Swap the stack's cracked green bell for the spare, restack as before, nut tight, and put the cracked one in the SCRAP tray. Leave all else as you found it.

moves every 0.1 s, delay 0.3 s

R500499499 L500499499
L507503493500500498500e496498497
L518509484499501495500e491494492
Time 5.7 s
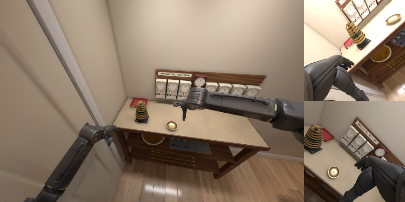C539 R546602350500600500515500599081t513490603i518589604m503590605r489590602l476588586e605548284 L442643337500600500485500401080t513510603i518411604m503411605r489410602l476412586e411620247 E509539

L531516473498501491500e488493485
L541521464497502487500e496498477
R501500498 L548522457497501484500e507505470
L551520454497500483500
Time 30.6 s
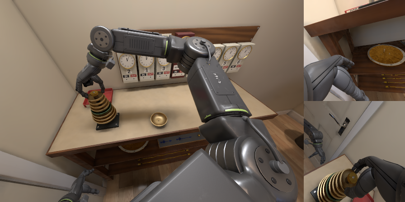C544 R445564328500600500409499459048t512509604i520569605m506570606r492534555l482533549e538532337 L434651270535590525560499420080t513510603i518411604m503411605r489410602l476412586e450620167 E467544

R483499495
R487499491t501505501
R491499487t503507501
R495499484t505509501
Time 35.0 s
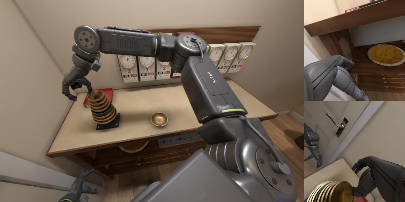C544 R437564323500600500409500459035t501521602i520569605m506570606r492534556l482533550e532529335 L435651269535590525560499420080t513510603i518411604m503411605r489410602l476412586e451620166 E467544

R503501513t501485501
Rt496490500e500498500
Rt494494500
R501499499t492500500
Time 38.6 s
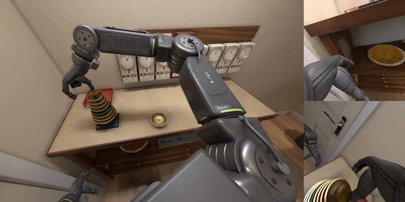C544 R435564325500600500409500459050t501506603i520569605m506570606r492534556l482533550e529530334 L434651269535590525560499420080t513510603i518411604m503411605r489410602l476412586e450620166 E467544

R517501507t513488502
R511501513t506486501e509502502
R505501515t500487501e503501501
R499500513t499491500e497500500
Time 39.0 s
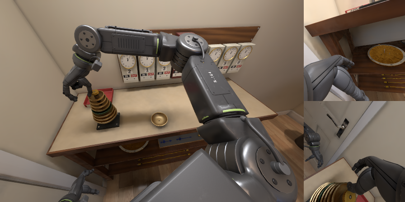C544 R438563323500600501409500459035t516521603i520569605m506570606r492534556l482533550e532529336 L435651270535590525560499420080t513510603i518411604m503411605r489410602l476412586e451620167 E467544

R494499511t494494500
R490499507t492498500
R487499503t491501500
R486499497t493505500
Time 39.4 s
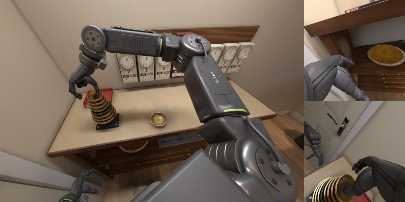C544 R440564326500600500409500460051t524506604i520569605m506570606r492534556l482533550e534530336 L434651270535590525560499420080t513510603i518411604m503411605r489410602l476412586e450620167 E467544

R487499492t492509500
R490499487t495511500
R496499483t500510500
R503499483t504508501
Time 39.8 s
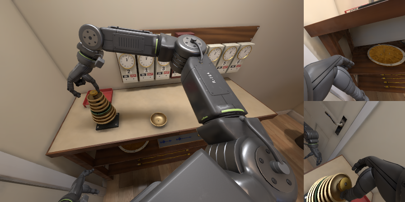C544 R437564328500600500409500460058t515499604i520569605m506570606r492534556l482533550e530530335 L434651269535590525560499420080t513510603i518411604m503411605r489410602l476412586e450620167 E467544

R509499485t507504501
R514500490t509499501
R516500495t509494501
R516501502t507490501
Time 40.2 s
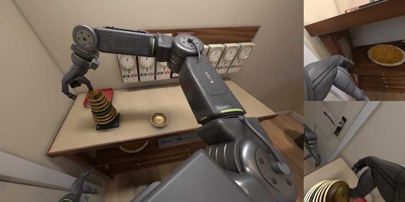C544 R435564325500600500409500459043t505514603i520569605m506570606r492534556l482533550e529530334 L435651269535590525560499420080t513510603i518411604m503411605r489410602l476412586e451620166 E467544

R515501508t503487501
R510501512t498487501e508500501
R506501514t495490500
R502500510t493495500
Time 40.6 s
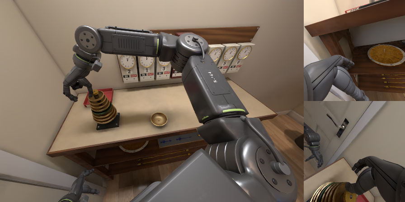C544 R438563323500600501409500459039t518518604i520569605m506570606r492534556l482533550e532529336 L434651270535590525560499420080t513510603i518411604m503411605r489410602l476412586e450620167 E467544

Rt493499500
Rt495501500
Rt497503500
Rt498504500
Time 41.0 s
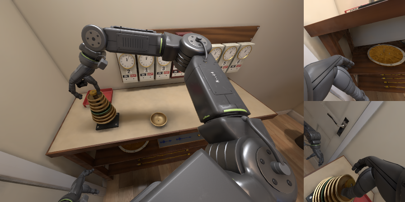C544 R440564326500600500409500460053t516504605i520569605m506570606r492534556l482533550e534530336 L434651270535590525560499420080t513510603i518411604m503411605r489410602l476412586e450620167 E467544

Rt499505500
Rt500505499
Rt501505499
Rt501506500
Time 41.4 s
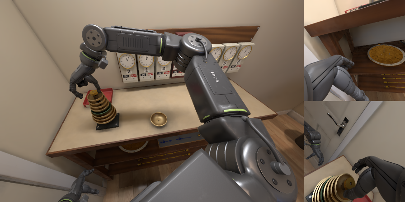C544 R441564327500600500409500459052t511504605i520569605m506570606r492534556l482533550e534530336 L434651269535590525560499420080t513510603i518411604m503411605r489410602l476412586e450620167 E467544

R499499498t502506500
Rt502506500
Rt502507500
Rt502508500
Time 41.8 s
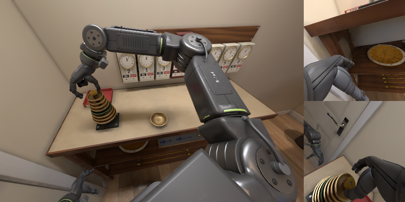C544 R441564327500600500409500459051t511506604i520569605m506570606r492534556l482533550e534530336 L434651269535590525560499420080t513510603i518411604m503411605r489410602l476412586e450620167 E467544

hold
Rt502509500
Rt502510500
hold
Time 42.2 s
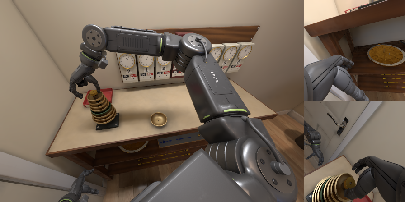C544 R440564327500600500409500459051t512506604i520569605m506570606r492534556l482533550e534530335 L434651269535590525560499420080t513510603i518411604m503411605r489410602l476412586e450620167 E467544

Rt502511500
R499499498t501508500i500499500m500498499
R504498500t500503500i500493500m500493499
R512497503t499502500i500488500m500488500
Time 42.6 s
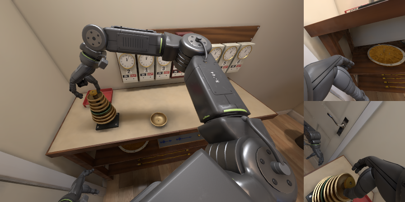C544 R440564327500600500409500459050t513506604i520569605m506570606r492534556l482533550e534530335 L434651269535590525560499420080t513510603i518411604m503411605r489410602l476412586e450620167 E467544

R514497504t499501500i500488500m500489500
Rt500501500m500492500
Rt500509500i499500500m499500500r500500499l500500499
Rt500504500i500499500m500498500r499500500l501500500
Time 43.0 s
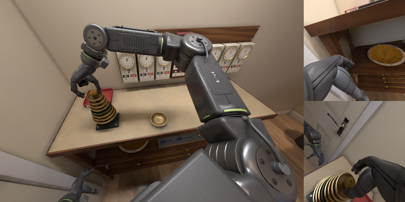C544 R442563327500600500409500459043t513508604i520563605m506563605r492534556l482533550e535530336 L434651269535590525560499420080t513510603i518411604m503411605r489410602l476412586e450620167 E467544

Rt500508500i500496500m500496500l501500500
Rt500510500i500496500l500500501
Rt500504500i499500500m500499500
Rt501508498i499497499m500497498r500500498l500500499
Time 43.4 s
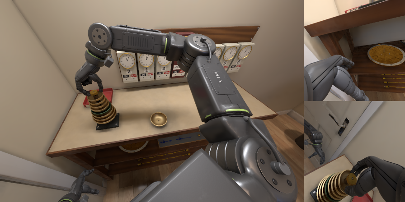C544 R444563328500600500409500459031t513513604i520557605m505557605r492534555l482533550e538530336 L434651269535590525560499420080t513510603i518411604m503411605r489410602l476412586e450620167 E467544

Rt501515496i499493498m499493497l501500498
Rt501517495i499491497m499491496r501500497
Rt501518495i499489497m499489496l501500498
Ri499488497m500489496r500500498l500500498
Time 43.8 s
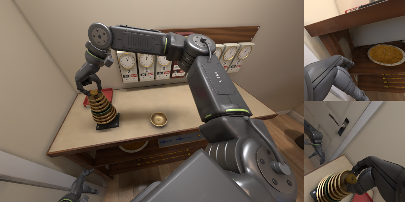C544 R444563328500600500409500459024t513519604i519555605m506555605r491534555l482533550e538530336 L434651270535590525560499420080t513510603i518411604m503411605r489410602l476412586e450620167 E467544

Rr500500498l500500498
Rr500500498l500500498
hold
Rr500500498l500501498
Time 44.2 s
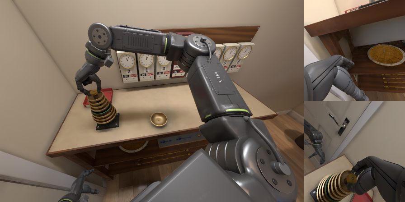C544 R444563328500600500409500459020t513521604i520554605m505553605r492534552l483533547e538530336 L434651270535590525560499420080t513510603i518411604m503411605r489410602l476412586e450620167 E467544

hold
R502499500500494500500
R502498500500487500500r500501498l500501499
R502491500500484500500
R502481500500487500500
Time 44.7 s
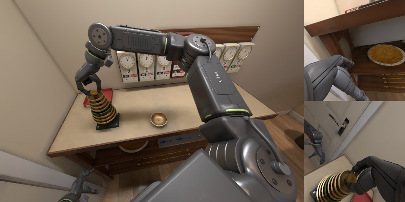C544 R444563328500600500409500459020t513520604i520553605m505553605r492534549l482534545e538530336 L434651270535590525560499420080t513510603i518411604m503411605r489410602l476412586e450620167 E467544

R506473504500496500500
R512468509500506500500r499501499l500501499e508485496
R519474515500514500500e520485497
R524484520500520500500e529488498
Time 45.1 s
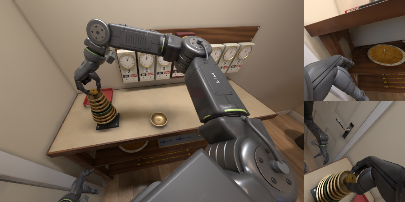C544 R444561328500600500415500447020t513520604i520553605m505553605r492534548l482535544e535531336 L434651269535590525560499420080t513510603i518411604m503411605r489410602l476412586e450620167 E467544

R527497524500523500500
R529508527500525500500
R531519529500526500500
R534530530500526500500
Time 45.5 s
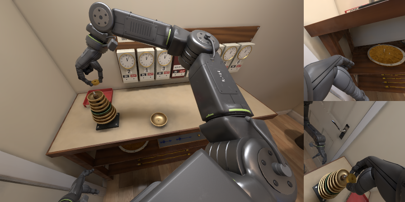C544 R449553333500600500410500457020t513520604i520553605m505553605r491535547l482536543e540527335 L434651269535590525560499420080t513510603i518411604m503411605r489410602l476412586e450620167 E467544

R535539532500526500500e542514498
R537546533500525500500e541516497
R537550533500525500500
R537551534501525500500
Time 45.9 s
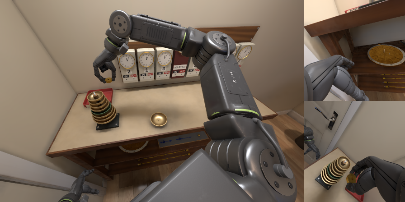C544 R458558342500600500401500484020t513520604i520553605m505553605r491535547l482536543e552529336 L434651269535590525560499420080t513510603i518411604m503411605r489410602l476412586e450620167 E467544

R537552534501525500500
R538552534501525500500
R537552533500525500500
R536552532500525500500e521516494
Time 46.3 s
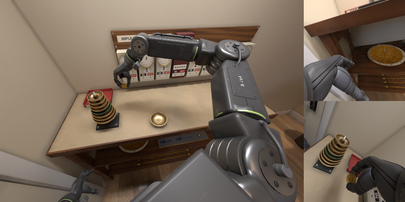C544 R470573353500600500401500512020t513520604i520553605m505553605r491535547l482536543e565534335 L434651269535590525560499420080t513510603i518411604m503411605r489410602l476412586e450620167 E467544

R531553527500521499500
R523553520501516499500
R515550512501510500500
R507546506
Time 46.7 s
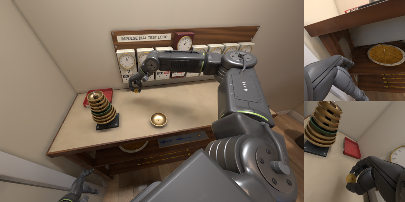C544 R481590364500600500408500539020t513520604i520553605m505553605r491535547l482536543e574541333 L434651269535590525560499420080t513510603i518411604m503411605r489410602l476412586e450620167 E467544

R503534502
hold
R500508499
hold
